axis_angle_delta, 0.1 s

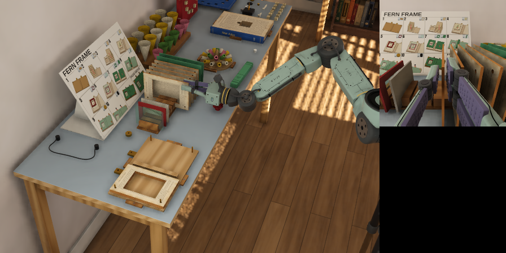R 935 -67 121, 100 1 0, 1 -100 0, 12. Base. Camera 330 1406 1220, 29 -72 -63, -92 -38 1

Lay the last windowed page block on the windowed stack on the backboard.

position: -0.1 -0.1 0.0; rotation: 0.00 -0.01 -1.00 0.5; gripper: 0.0
base: 0.0 0.0 0.0
